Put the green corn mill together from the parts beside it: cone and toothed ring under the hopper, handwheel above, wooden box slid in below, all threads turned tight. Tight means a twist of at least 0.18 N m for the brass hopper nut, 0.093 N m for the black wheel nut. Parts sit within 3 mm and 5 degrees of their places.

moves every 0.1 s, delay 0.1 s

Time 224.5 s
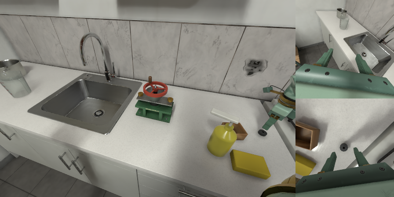C538 R635617345500600500584500554055e628546274 L378561302453550573584500554071e377578212 E472538

R499510499
R499513499
R499516498
R499517498e500505502
R500517499e500505503
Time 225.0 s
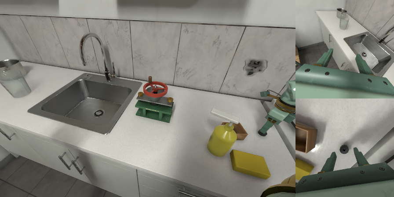C538 R635624344500600500584500554055e627547276 L378561302453550573584500554071e377579213 E472538

R500515499e499503503
R500510499e499501504
R499506499e499501502
R500503499e500501501
Re500500501
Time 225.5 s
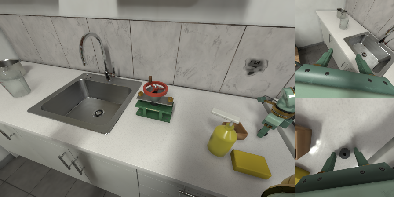C538 R635630343500600500584500554055e627547277 L378560302453550573584500554071e377578213 E472538

hold
hold
R500500499500500500468
hold
hold
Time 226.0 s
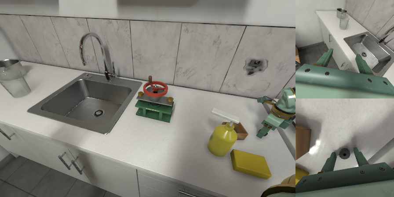C538 R635630343500600500584500554035e627547277 L378560302453550573584500554071e377578213 E472538

R500499500
hold
hold
R500490499
R500480499
R500477500
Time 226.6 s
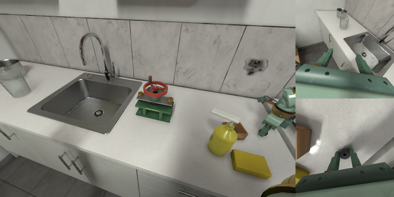C538 R635628343500600500584500554031e627547276 L378560302453550573584501554071e377578213 E472538

R500478500e502499495
R500487500
R500496500
hold
hold
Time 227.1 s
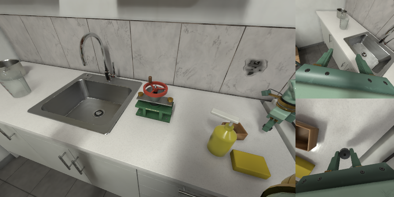C538 R635620344500600500584500554031e628546274 L378561302453550573584500554071e377578212 E472538

hold
hold
R495493501
R489484503
R481473504500501500500
R474464506
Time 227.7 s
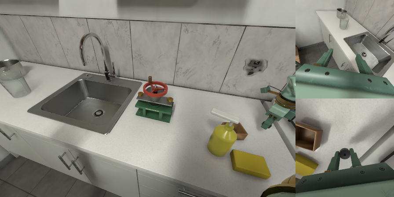C538 R630613345500600500585500553031e628545273 L378561302453550573584501554071e377578213 E472538

R471459507499502500500e499497504
R469457508
R469458508500501500500
R469458508500502500500
R469457508
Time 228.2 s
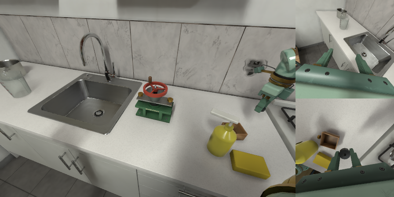C538 R613591349500600501586499551031e627542278 L378561302453550573584501554071e377579212 E472538

R469458508499501500500
R466461509500502500500
R464468509
R458479511500502501500
R453490513499503501500
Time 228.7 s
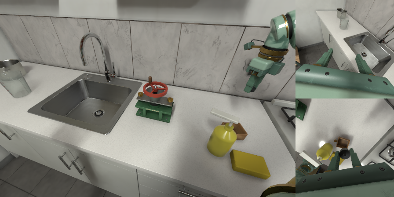C538 R594572355500600500588500548031e621540292 L378561302453550573584501554071e377579213 E472538

R449496514500503500500
R448499514500502500500
R449499513500502500500
R448499513500503501500
R448500513501503501500e472496528
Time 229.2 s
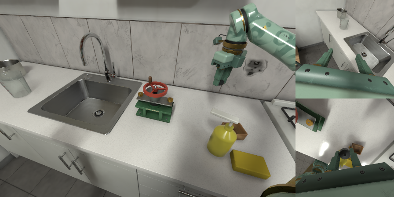C538 R565571362500600500590500543031e607542310 L378561302453550573584501554071e377579212 E472538

R448500513501503500500e471489525
R448500514501503500500e467490525
R448501514500503501500e464495524
R449503514500502501500e463495521
R450504513501502500500
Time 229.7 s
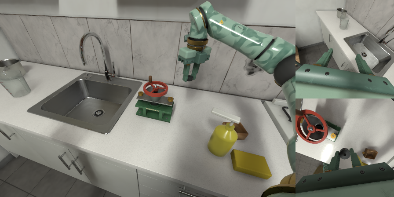C538 R536571370501600500593500538031e588536323 L378560302453550573584501554071e377578213 E472538

R450504513501502500500
R450505513500502501500
R455508512500502501500
R464511510501502500500
R478512506
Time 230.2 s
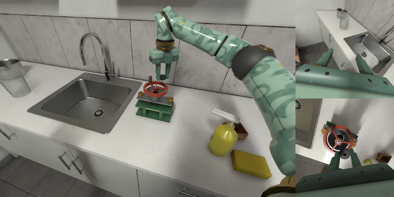C538 R511575376501600500594499534031e564536331 L378560302453550573584501554071e377578213 E472538

R491510503
R499506501500500501500
hold
hold
hold
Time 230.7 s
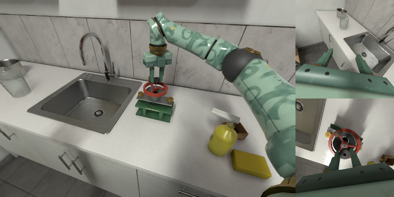C538 R508578377500600500594500534031e562538331 L378560302453550573584500554071e377578213 E472538

R500501500
R500503501
R500504502
R500504503
R499504502
R499504502
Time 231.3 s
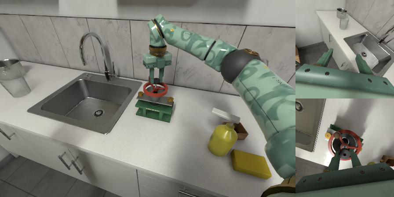C538 R508580378500600500594500534031e561539331 L378560302453550573584500554071e377578213 E472538

R500504502
R500504501
R500504500
R500504500
R501502500
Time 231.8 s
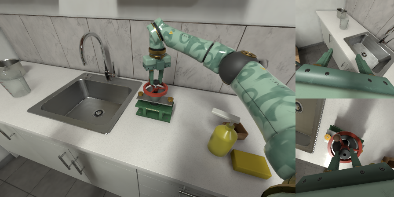C538 R508583379500600500594500534031e561541331 L378560302453550573584500554071e377578213 E472538

R501501500501502500500
R501500500501504500500
R500500500500500500500
R499500500500494500500
R499500500500497500500
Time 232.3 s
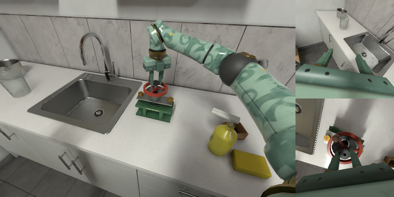C538 R508583379500600501594499533031e561541332 L378560302453550573584500554071e377578213 E472538

R499500499500505500500
R500500499500503500500
R500500499500495500500
R501499499500497500500
R501499499500505500500
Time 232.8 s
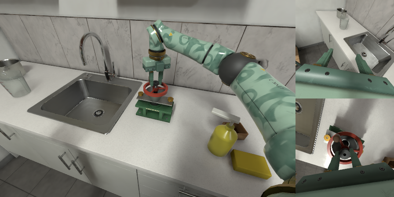C538 R508584379501600501593499536031e561541331 L378560302453550573584500554071e377578213 E472538

R501501500
R500503500500499500500
R500504500500497500500
R500504499
hold
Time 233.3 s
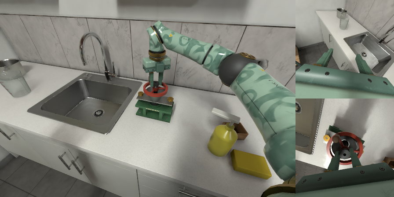C538 R508585379501600500594499533031e561542331 L378560302453550573584500554071e377578213 E472538

R500501500
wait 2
R500501500500520500500
R500501500501541501500
R500501500501549501500
R500501500500550501500e499501500
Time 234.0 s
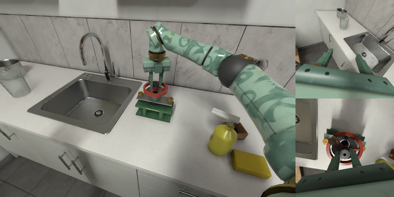C538 R508585379501600501600500495031e561544332 L378560302453550573584500554071e377578213 E472538

R500501500500550501500
R500501500500549501500e500500500
R500501500500549501500
R500501500500549501500e501501500
R501501500501549501500
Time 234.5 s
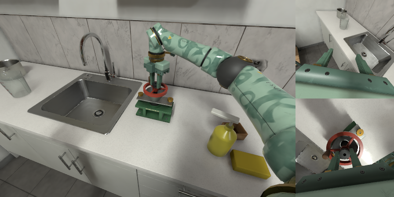C538 R508586379501600500554500416031e560544332 L378561302453550573584500554071e377579213 E472538

R501501500501549501500e503500500
R501501500501550501500
R501501500501549501500e500501501
R500501500501549501500
R500501499501549501500e502500500
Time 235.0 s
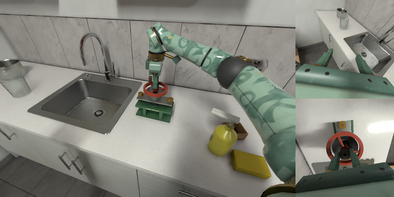C538 R508586379501600500473500404031e561544332 L378561302453550573584500554071e377578213 E472538

R501501499500549501500
R501501499500545500500
R501501499500528500500
R500501499500510501500
hold
